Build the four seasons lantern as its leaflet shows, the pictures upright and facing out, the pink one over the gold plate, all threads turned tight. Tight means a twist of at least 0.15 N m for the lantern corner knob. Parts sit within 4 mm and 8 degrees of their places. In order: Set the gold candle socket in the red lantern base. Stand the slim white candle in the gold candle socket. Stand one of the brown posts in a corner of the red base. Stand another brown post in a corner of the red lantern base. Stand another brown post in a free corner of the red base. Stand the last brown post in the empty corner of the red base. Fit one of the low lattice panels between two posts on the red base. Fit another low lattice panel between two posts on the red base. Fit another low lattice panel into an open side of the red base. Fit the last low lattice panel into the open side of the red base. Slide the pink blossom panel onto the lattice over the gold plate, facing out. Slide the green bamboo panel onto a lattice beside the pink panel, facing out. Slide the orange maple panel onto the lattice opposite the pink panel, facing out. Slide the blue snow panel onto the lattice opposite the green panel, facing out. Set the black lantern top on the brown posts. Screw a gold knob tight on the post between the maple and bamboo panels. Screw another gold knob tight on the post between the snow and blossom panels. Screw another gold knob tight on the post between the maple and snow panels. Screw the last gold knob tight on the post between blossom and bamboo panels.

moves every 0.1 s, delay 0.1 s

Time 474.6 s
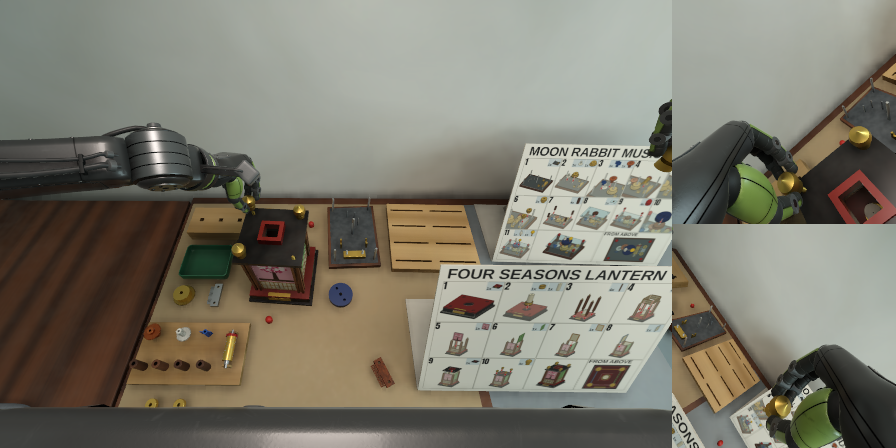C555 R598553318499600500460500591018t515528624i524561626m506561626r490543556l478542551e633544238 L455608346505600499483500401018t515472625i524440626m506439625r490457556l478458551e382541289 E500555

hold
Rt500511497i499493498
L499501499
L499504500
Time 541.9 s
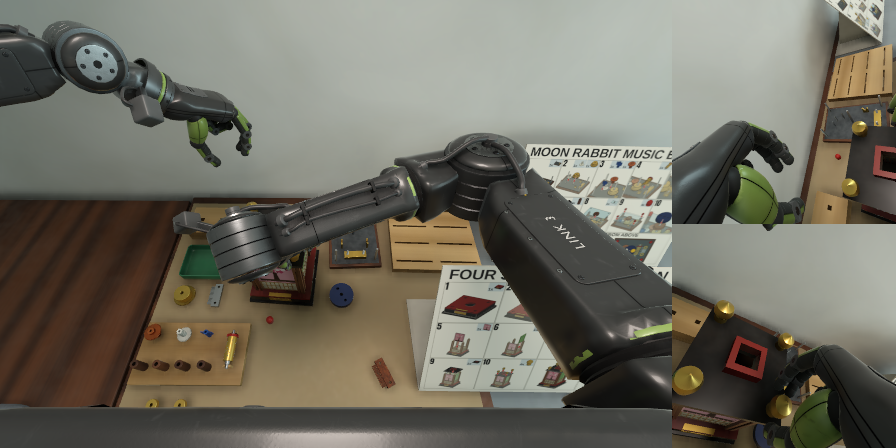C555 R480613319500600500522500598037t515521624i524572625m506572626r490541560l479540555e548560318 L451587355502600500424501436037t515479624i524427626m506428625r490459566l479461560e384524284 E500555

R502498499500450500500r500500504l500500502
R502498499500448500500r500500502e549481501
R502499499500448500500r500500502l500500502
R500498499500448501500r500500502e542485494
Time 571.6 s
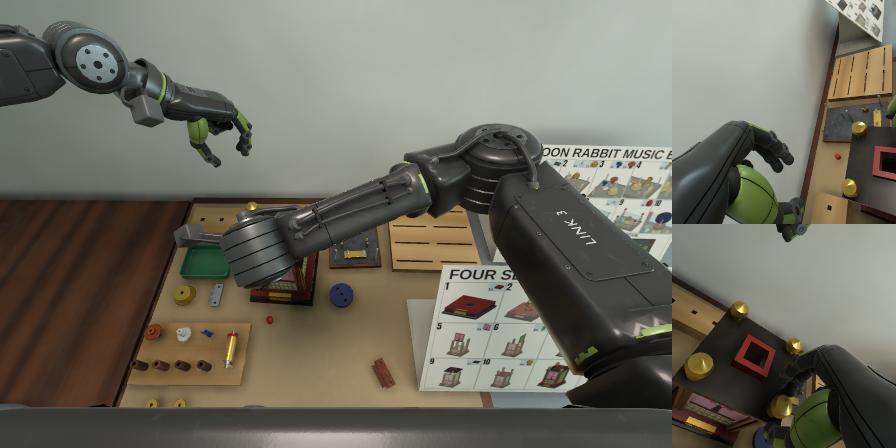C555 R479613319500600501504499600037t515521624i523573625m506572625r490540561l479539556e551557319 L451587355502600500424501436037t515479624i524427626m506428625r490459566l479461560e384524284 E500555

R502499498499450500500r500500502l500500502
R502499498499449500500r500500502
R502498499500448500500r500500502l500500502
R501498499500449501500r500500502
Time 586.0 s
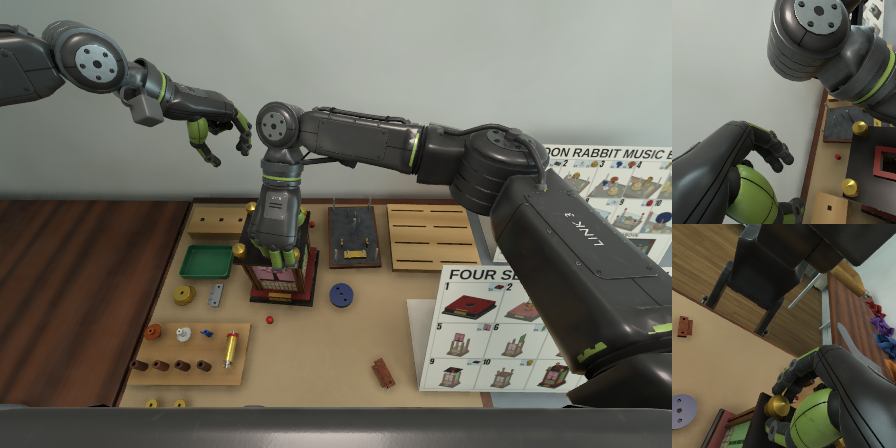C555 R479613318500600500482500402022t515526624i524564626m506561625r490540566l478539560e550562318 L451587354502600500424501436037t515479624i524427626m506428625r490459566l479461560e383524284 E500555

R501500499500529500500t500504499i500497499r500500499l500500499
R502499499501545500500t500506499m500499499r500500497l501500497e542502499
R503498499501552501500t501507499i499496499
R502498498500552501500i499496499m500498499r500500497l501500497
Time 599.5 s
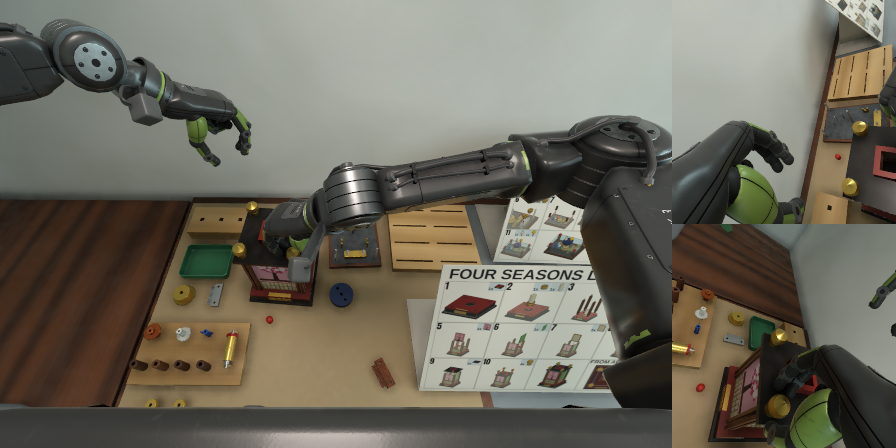C555 R480613319500600500411500546035t515522624i524572626m506572625r490540566l479539559e578556315 L451586355502600500424501436037t515479624i524427626m506428625r490459566l479461560e383524284 E500555

R502499499
hold
hold
hold
R500499499499499500500t500503500i500498500m500499500
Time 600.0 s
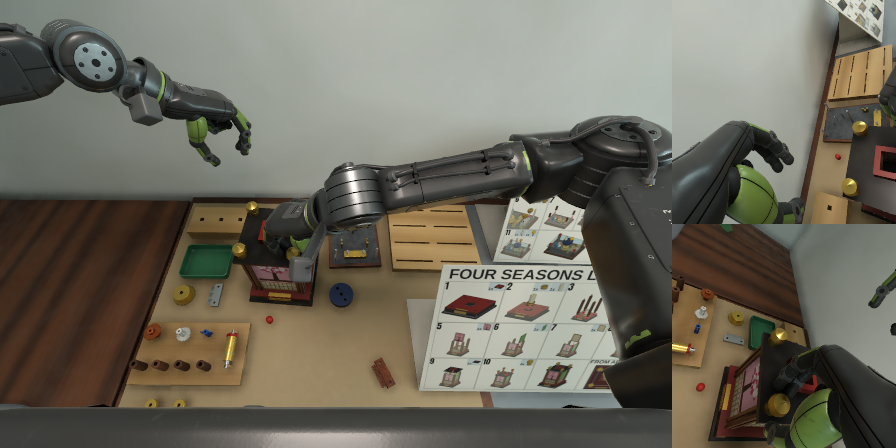C555 R480613319500600500411500546035t515522624i524572626m506572625r490540566l479539559e578556315 L451586355502600500424501436037t515479624i524427626m506428625r490459566l479461560e383524284 E500555

R499499499t501510498i499494499m500495499r500501498l500500498
Rt500505500i500494500m500495500r500500501l501500500
Rt500503500i500495500m501496500r500500501l500500501
Rt500496501i500496501m501496501
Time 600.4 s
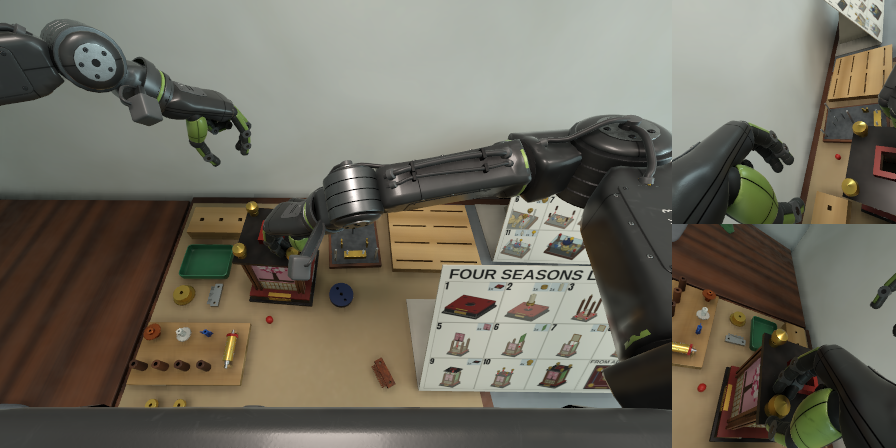C555 R479613319500600499411500545025t515527624i524566625m506567625r490540566l479539559e578555315 L451586355502600500424501436037t515479624i524427626m506428625r490459566l479461560e383524284 E500555

Ri500495500m500496500
Ri500494500m500495500
Rt500499500i500497500m500495500
Ri500499499m500495500
Rt500507499i499495499m500498499l501500499
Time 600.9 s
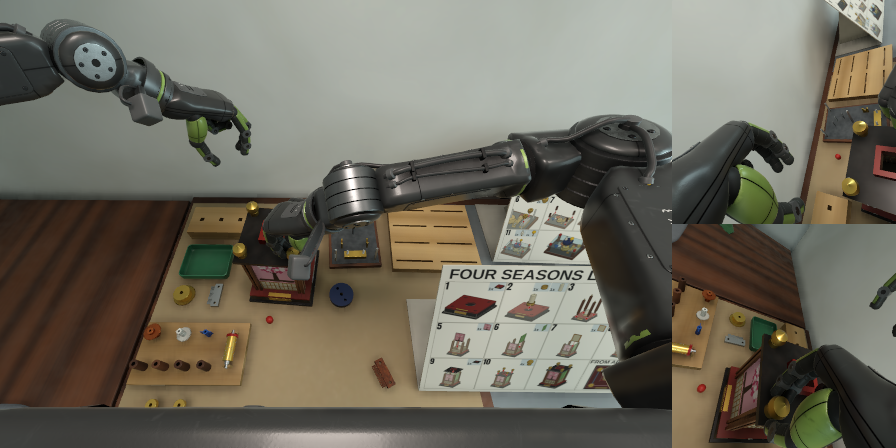C555 R479613319500600499411500545023t515524625i524561626m507561626r490540566l478539560e578555315 L451586354502600500424501436037t515479624i524427626m506428625r490459566l479461560e383524284 E500555

Rt501518496i498490497m499494497r500500497l501500498
Rt502526492i498486495m499489494l501500497
Rt502520494i498488495m499491495r500500497
R501498499500502500500t502517495m500491496r500500497l501500497
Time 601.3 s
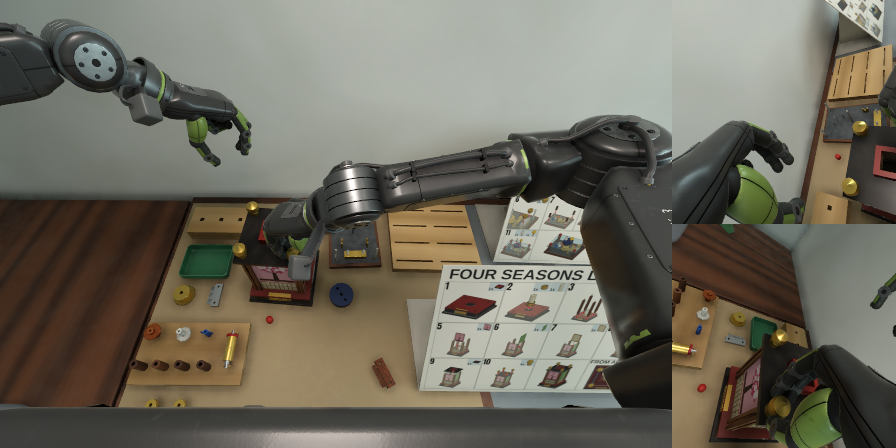C555 R479613318500600499411500545017t515528624i524560626m506560625r490540563l479539557e578556315 L451586354502600500424501436037t515479624i524427626m506428625r490459566l479461560e383524284 E500555

R501498499500509500500i498489496r500500497
R501498499500517500500r500500497l500500498
R501498499500522500500r500500497l500500498
R501498499501523500500t504519494i497488496l500500498
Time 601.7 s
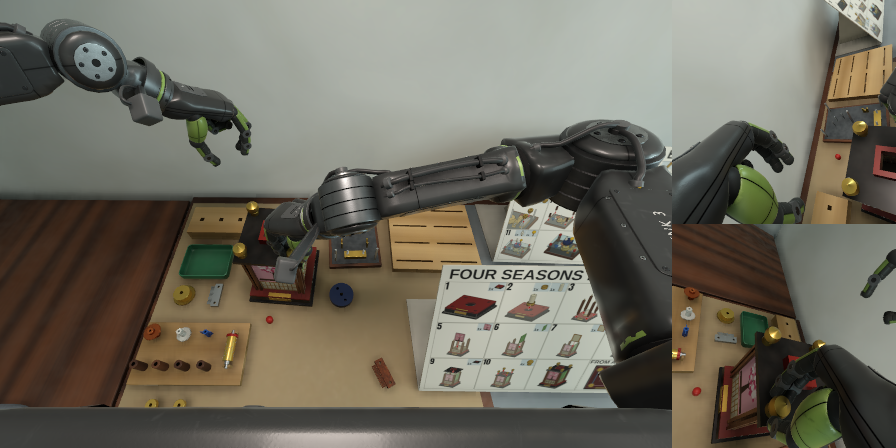C555 R479613318500600499422501563017t512528624i525559625m507561625r490540560l479539554e575558316 L451586354502600500424501436037t515479624i524427626m506428625r490459566l479461560e383524284 E500555

R501498499501523500500t506522493i497487496m499489495r500501498l500501498
R501498499500523500500t508524492i496486495m499487494
R502498499500522500500t511525491i496486494m499486493r499501498l500501499e482505502
R502498499500521500500r499501499l500501499
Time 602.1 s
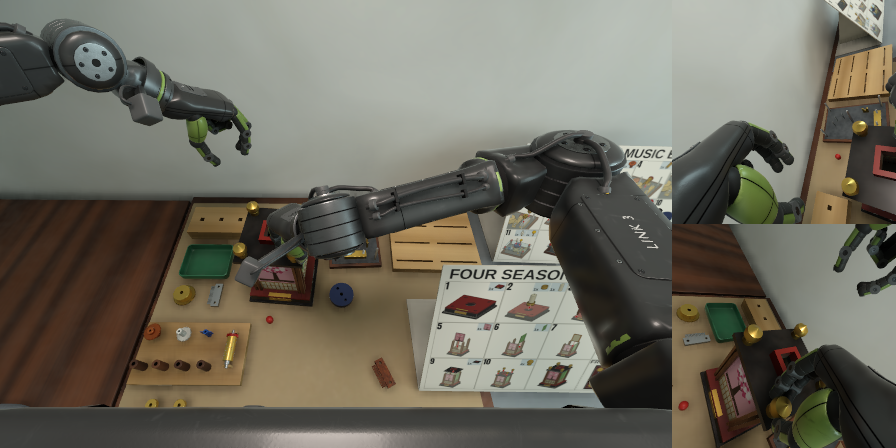C555 R479613318499600499447500585016t509529623i524558625m507562625r490541557l479540552e569562317 L451587355502600500424501436037t515479624i524427626m506428625r490459566l479461560e383524284 E500555

R502498499500514500500t513525491r500501499
hold
Rt514526491r500501499l500501499
hold
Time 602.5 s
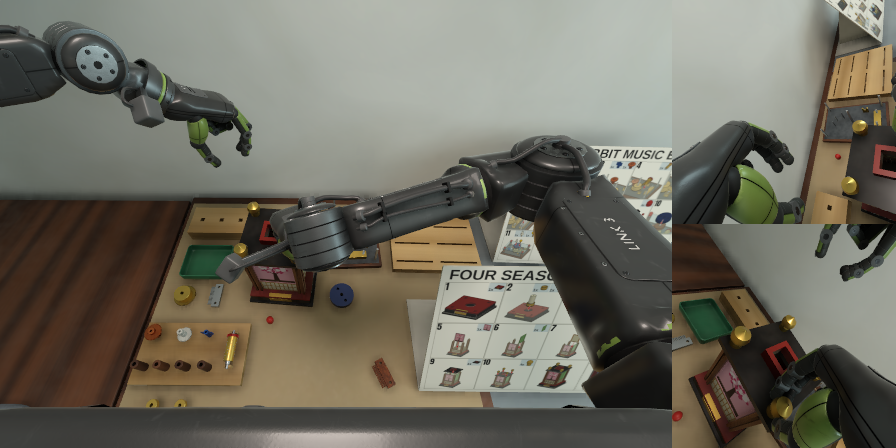C555 R480614318499600499457500590016t509529623i524558625m507562625r490542556l478542551e566563317 L451587354502600500424501436037t515479624i524427626m506428625r490459566l479461560e383524284 E500555

Rt512520494i498490496m499489495
R501498499501500499500t504507499i499497499m500496499l500499500
Rt500499500i500501500m500501500r500499501l500499501
Rt500497500i499503500m500503500
R502499499500499500500t500496500i500505500m500505500
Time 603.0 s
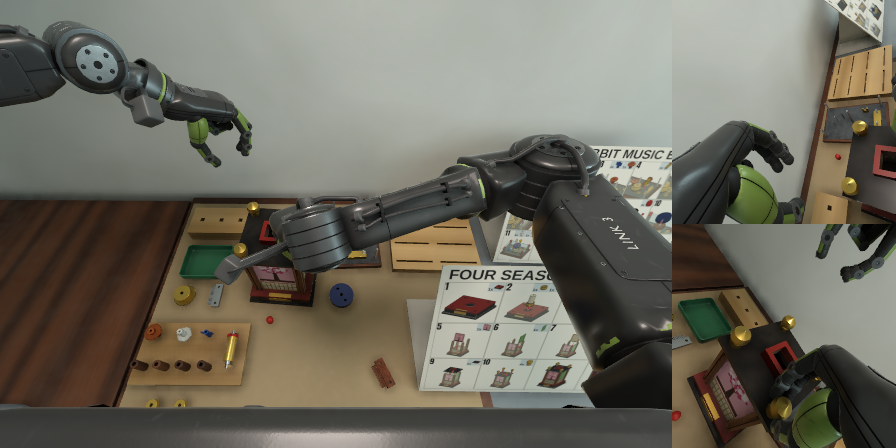C555 R480614319500600500457500590020t509527624i525559625m507563626r490541557l478541551e565563317 L451587355502600500424501436037t515479624i524427626m506428625r490459566l479461560e383524284 E500555

Rt503492500i500513500m500509500r500499504l501500501
R501499499500499500500t504495501i500513500m500506500l501498505
R500499499500499500500t504498501i499507500r500501505
R500499499500496500500t503501500i499501500r500500505l500499503
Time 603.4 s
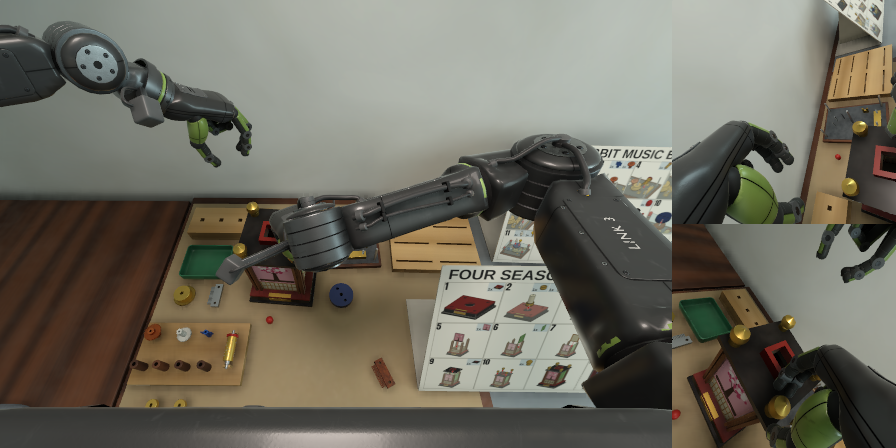C555 R479614319500600500456500590037t512521624i524573625m507571626r490541561l479539556e565563317 L451587355502600500424501436037t515479624i524427626m506428625r490459566l479461560e383524284 E500555

R501499498500479500500i500498500r500500504l500500502e518491499
R502499498500460500500m499500500
R502499499500451500500r500500502l501500502
R502498499500453500500t501500500e523476497
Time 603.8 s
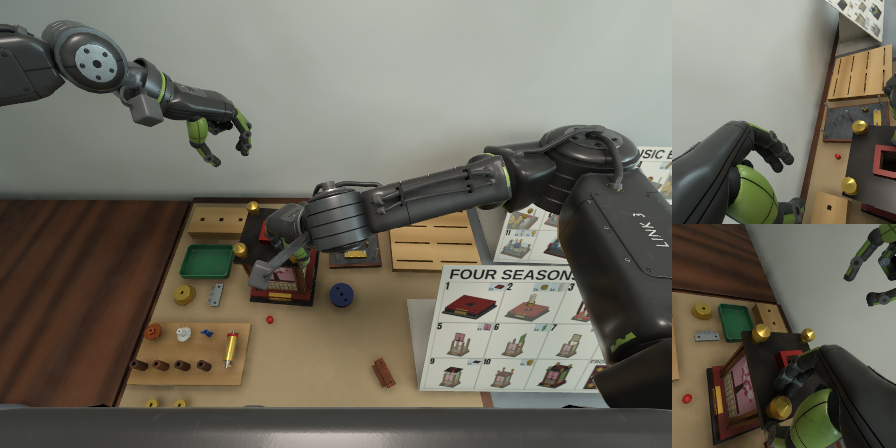C555 R480614318501600500419501559035t514522624i524571625m506571626r490540565l479539558e575558316 L451587355502600500424501436037t515479624i524427626m506428625r490459566l479461560e383524284 E500555

R500498500500471501500l500500502e510476500
R500498500500489501500l500500501
hold
R501498499
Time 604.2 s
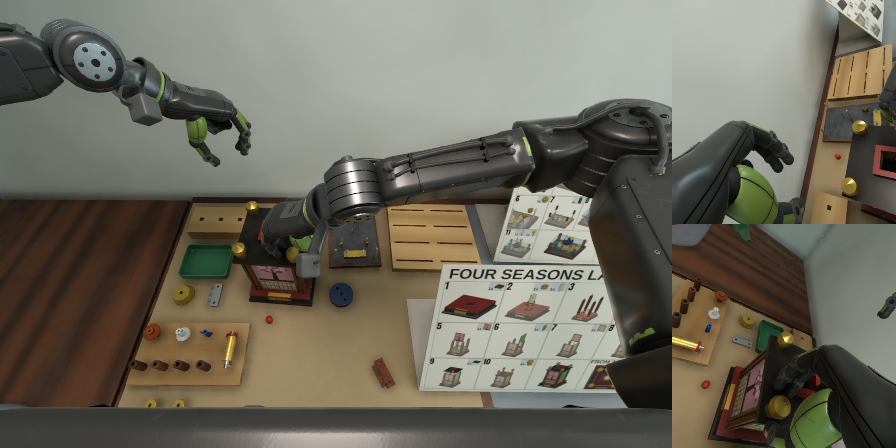C555 R479613318501600500406501535035t515522624i524571625m506571626r490540566l479539559e578551316 L450586354502600500424501436037t515479624i524427626m506428625r490459566l479461560e383524284 E500555

hold
hold
R502500500499500501500t500502500i499498500m500498500
Rt501510498i499495499m500495498r500500498l500500498
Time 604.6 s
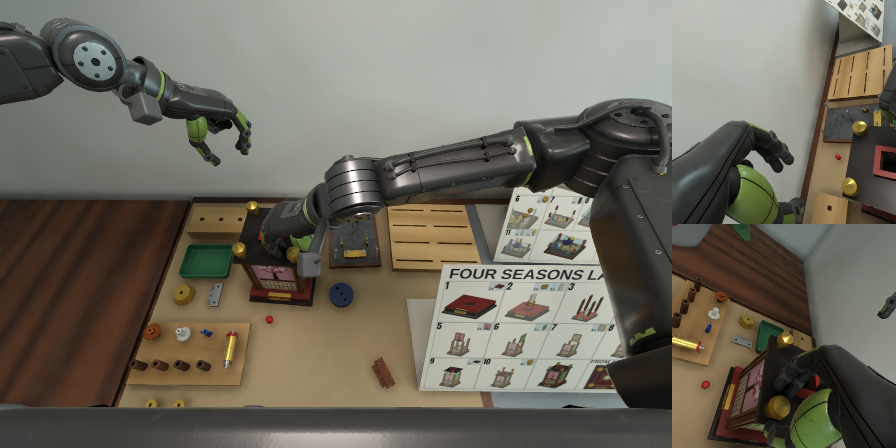C555 R479613319500600500406500535034t515522624i524571625m506571626r490540566l479539559e578551316 L451586355502600500424501436037t515479624i524427626m506428625r490459566l479461560e383524284 E500555

Rt500504500i500495500m500495500r499500500l501500500
R501499499500501501500t500502500i500496500m500496500l500500501
Rt499496501i500496501m500497501r500500501
R501499499500500500500i500495500m500495500
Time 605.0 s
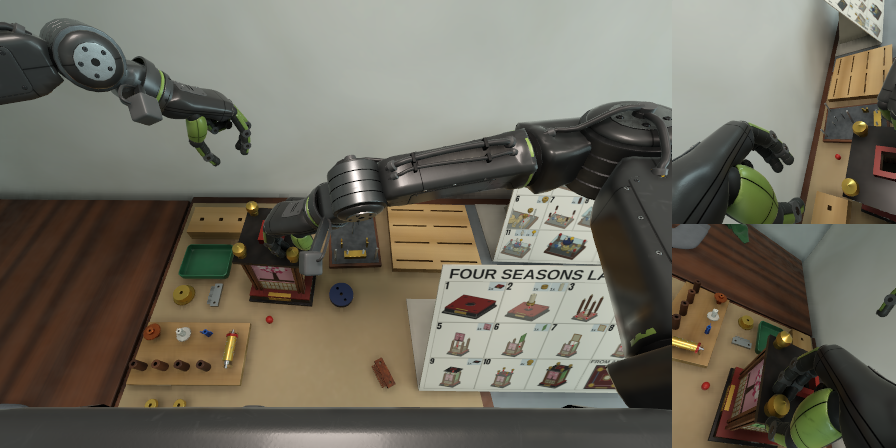C555 R480613319499600499407499536024t515526624i523565626m506565625r490540566l478539560e579552316 L451586355502600500424501436037t515479624i524427626m506428625r490459566l479461560e383524284 E500555

Ri500495500m500495500
Rt500499500i500498500m500495500
Rm500495500
R502499498t501508499i500495499m500497499r500500499l501500499
Rt502518496i499490497m500493496r500500497l501500497
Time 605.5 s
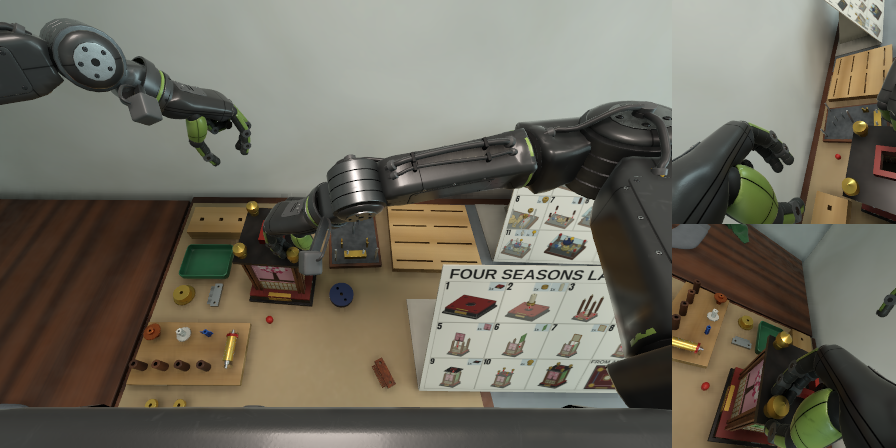C555 R480613319499600499407500536023t515523624i524563626m506560626r490540566l478539560e579552316 L451586354502600500424501436037t515479624i524427626m506428625r490459566l479461560e383524284 E500555

Rt502526492i498486495m500489494
Rt502526491i497485494m499488493r500500497l501500497
R501498498500501500500t502526491i497483494m499486494r500500497
R501498499500509500500m499486494r500500497l500500498
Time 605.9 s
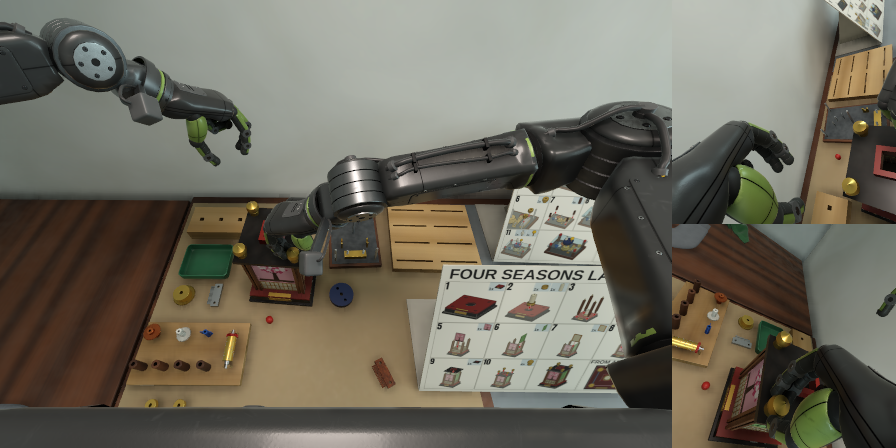C555 R480613319499600499407500536017t515529624i524561626m506559625r490540563l479539556e579552315 L451586354502600500424501436037t515479624i524427626m506428625r490459566l479461560e383524284 E500555

R501498499501518501500r500500497l500500498
R501498498501522501500t504527490r500500497l500500498
R501498499500522500500
R501499499500522500500t507526490i496485494r500501498l500501498
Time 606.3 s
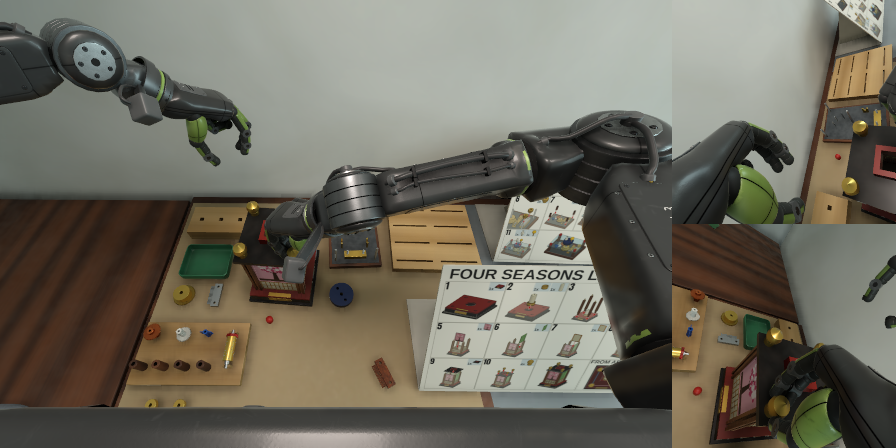C555 R480613319499600500419499558015t511529624i525559626m505559625r490540559l479539554e576556316 L451586354502600500424501436037t515479624i524427626m506428625r490459566l479461560e383524284 E500555

R501498499500523500500
R502498499500523500500t511526491m500486493r500501498
R502498500500521500500
R502498500501513500500t515526491m500485492r499501499l500501499
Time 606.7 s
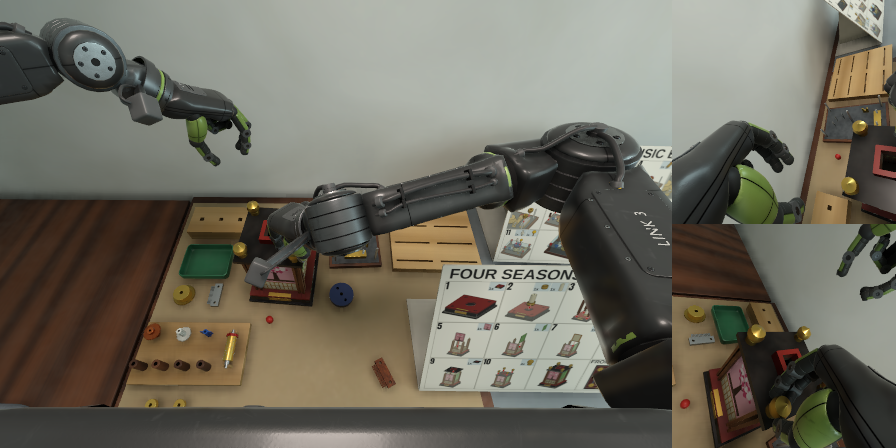C555 R480613319498600500442499581015t508530623i525558625m505560626r490541557l479540552e570560317 L451586355502600500424501436037t515479624i524427626m506428625r490459566l479461560e383524284 E500555

R502498499501506499500
R502498499500502499500
Rt517526490m499484492r500502499l500501499
hold
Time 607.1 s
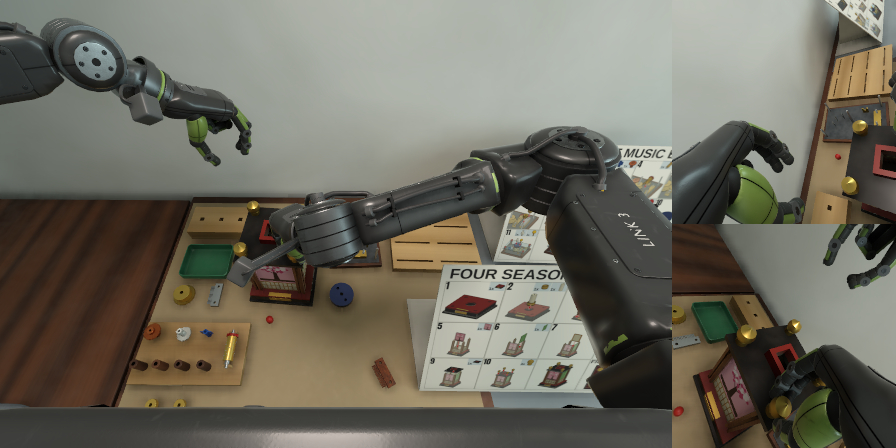C555 R480613319499600500448499586015t508529623i525558625m506561625r490542556l478541551e569560317 L451586355502600500424501436037t515479624i524427626m506428625r490459566l479461560e383524284 E500555

Rt513520494i497489496m500488495r500501500
Rt504507499i499496499m500496499r500499500l500500501
Rt499499500i500501500m500501500l500499501
Rt499497500i500503500m500503500r500499500
Rt500496499i500505499m500505499
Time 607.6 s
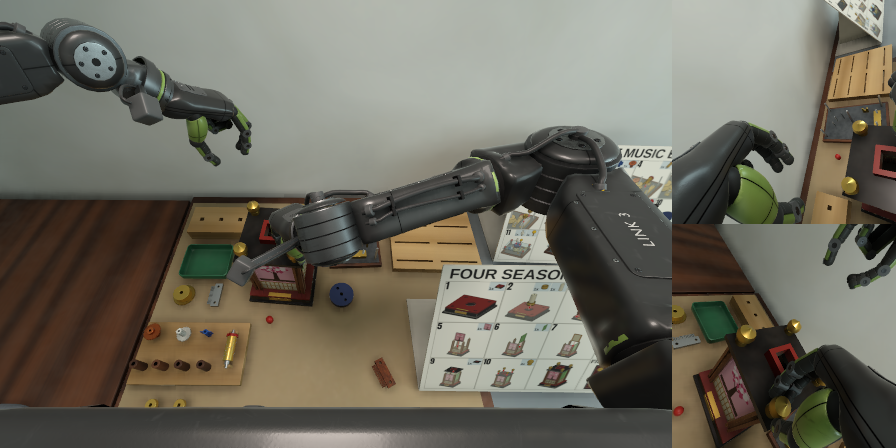C555 R480613319499600500448499586019t508527624i526560626m506562626r490542556l478541551e569560317 L451586355502600500424501436037t515479624i524427626m506428625r490459566l479461560e383524284 E500555

Rt503490500i501513499m500511499r500499504l501499503
Rt505494501i500514499m500509500
Rt505498501i498508500r500499507l501498504
Ri498501501m500501500l501499505
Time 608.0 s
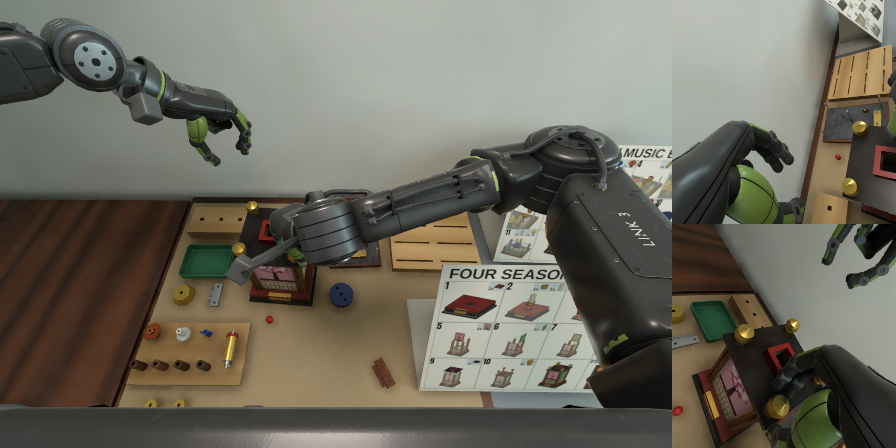C555 R480613319499600500449499586037t511520624i526572625m506572625r490541559l478540554e568560317 L451586355502600500424501436037t515479624i524427626m506428625r490459566l479461560e383524284 E500555

Rt502501500r500499504
Rr500500502
Rr500500502l500500502
Rl500500501
hold
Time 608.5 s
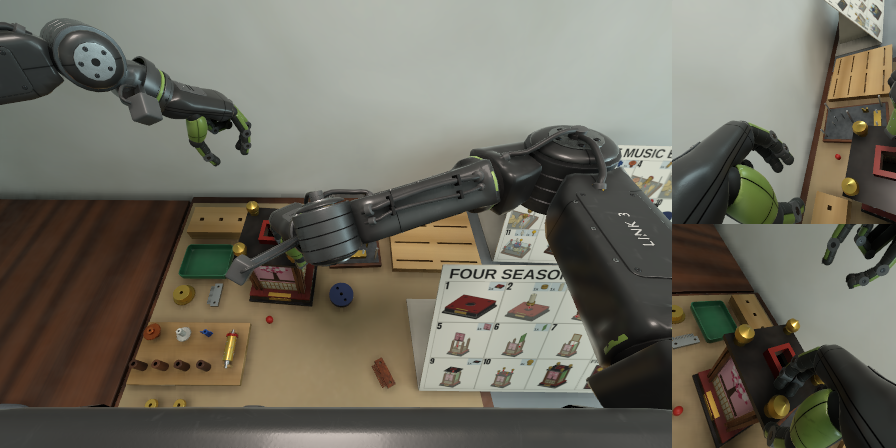C555 R480613319499600500449500586037t515521624i524573626m506573625r490540566l479539559e568560317 L451586355502600500424501436037t515479624i524427626m506428625r490459566l479461560e383524284 E500555

hold
R501485499e499489501
R503472499t500494500i499506500m500506500e502481502
R513471499t500483500i499517500m500517500e513481500
R526478498e526486496
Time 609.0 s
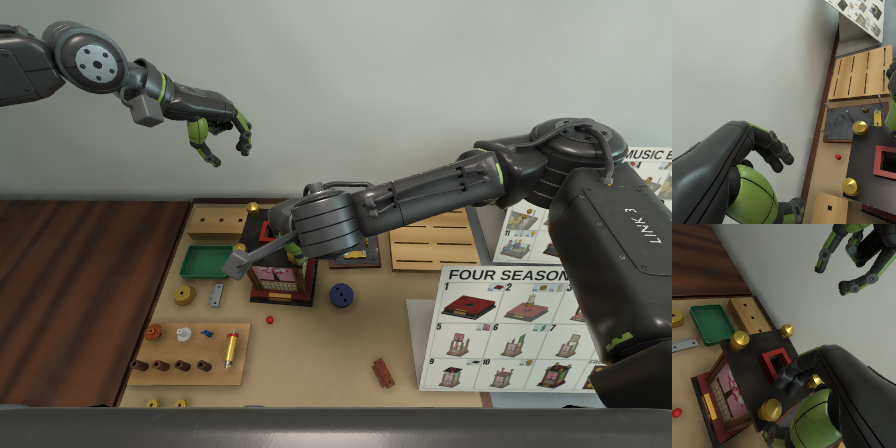C555 R481606319499600500449499586044t515518624i524576626m506576625r490540566l479539559e571555317 L451587355502600500424501436037t515479624i524427626m506428625r490459566l479461560e383524284 E500555

R538477498e539486491
R545476498e547484486
R543478499
R538481499
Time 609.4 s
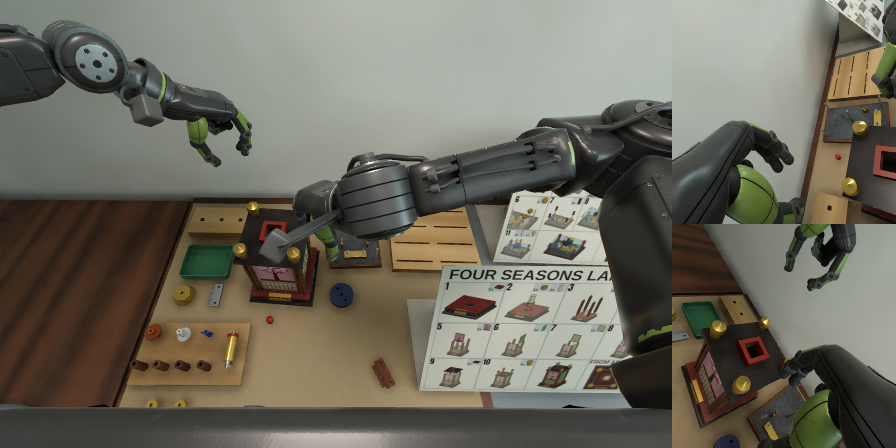C555 R494598319499600500449499586070t515504624i523589626m506589625r490540566l479539559e584550314 L451586354502600500424501436037t515479624i524427626m506428625r490459566l479461560e383524284 E500555

R532485499
R526489499
R515494499
hold
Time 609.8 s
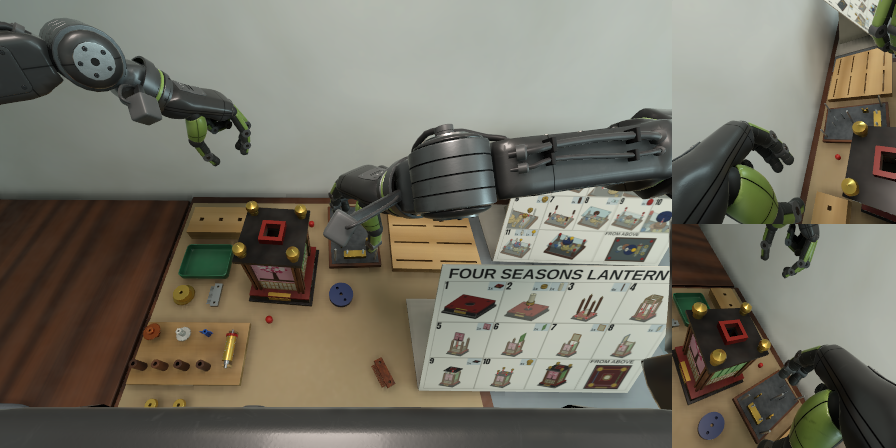C555 R509591319499600500449499586071t515504624i523590626m506589625r490540566l479539559e600546305 L450586355502600500424501436037t515479624i524427626m506428625r490459566l479461560e383524284 E500555

R501499499
hold
hold
hold
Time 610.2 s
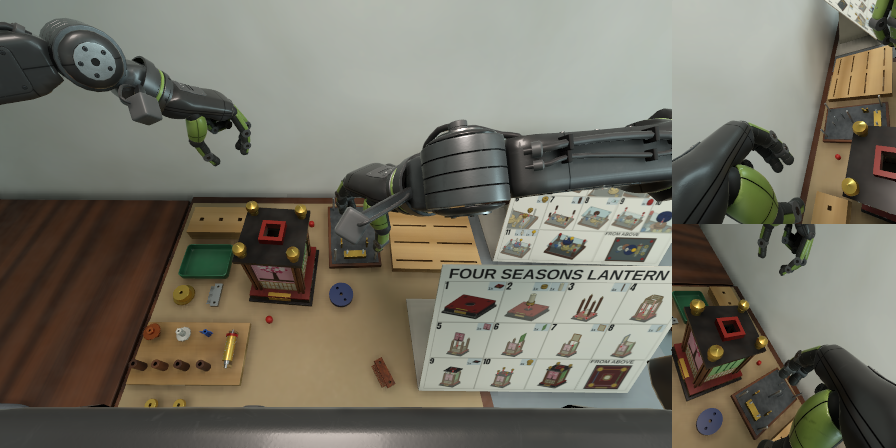C555 R510591319499600500449500586071t515504624i523590626m506589625r490540566l479539559e600546305 L450586355502600500424501436037t515479624i524427626m506428625r490459566l479461560e383524284 E500555

hold
hold
hold
hold
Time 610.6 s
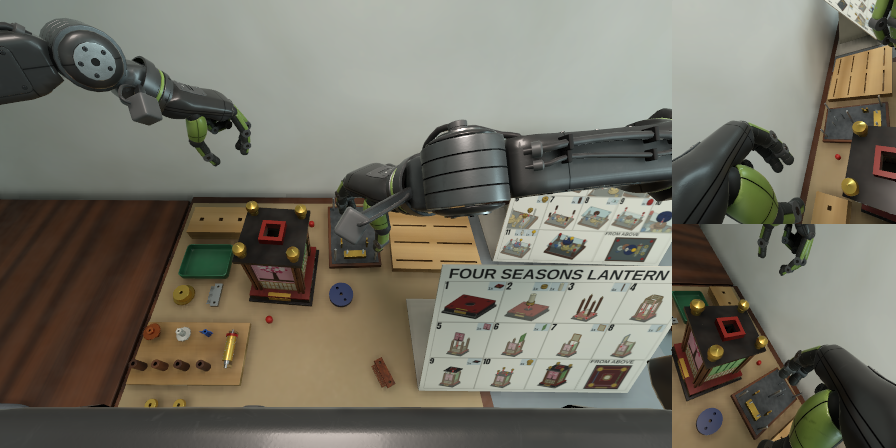C555 R510591319499600500449500586071t515504624i523590626m506589625r490540566l479539559e600546305 L450586355502600500424501436037t515479624i524427626m506428625r490459566l479461560e383524284 E500555

hold
hold
hold
hold
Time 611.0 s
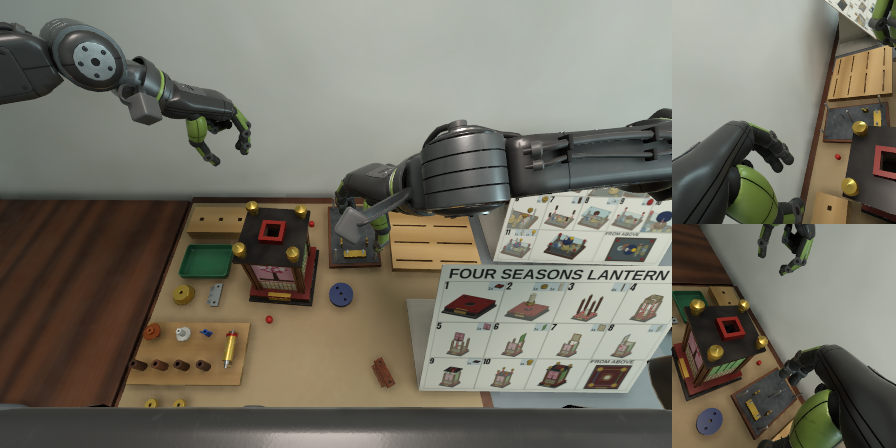C555 R510591319499600500449500586071t515504624i523590626m506589625r490540566l479539559e600546305 L450586355502600500424501436037t515479624i524427626m506428625r490459566l479461560e383524284 E500555

done
